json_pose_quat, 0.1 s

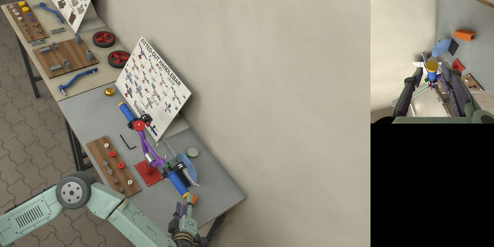R 846 -187 215, 61 71 -35, -50 0 -87, 42. Base. Camera 454 -502 1263, 44 45 -78, 82 -56 14
{"arm": {"position": [0.846, -0.187, 0.215], "rotation": [0.564, -0.701, 0.428, -0.092], "gripper": 0.042}, "base": [0.000, 0.000, 0.000]}

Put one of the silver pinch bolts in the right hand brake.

{"arm": {"position": [0.845, -0.190, 0.215], "rotation": [0.563, -0.701, 0.427, -0.091]}}
